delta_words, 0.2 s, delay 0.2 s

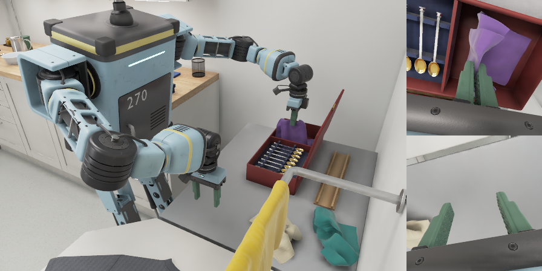R -5 657 732, 1 100 0, -86 1 52, 60. L 362 613 1142, -1 100 0, 50 0 87, 4. Base. Camera 750, -1 50 86, 100 2 0

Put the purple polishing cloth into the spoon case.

L left 7 down 16 near 12 cw 1 close 4 B500500500
